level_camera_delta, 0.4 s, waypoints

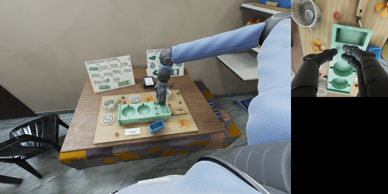R 102 648 571, -4 100 6, 21 6 -98, 12, tips 0 -17 176, 15 17 177, -15 16 178. Base. Head -18 47. Camera 1596, 0 73 68, 100 0 0

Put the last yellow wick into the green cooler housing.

R607504456524457526498t500501500i500499500m500499500 B500500500
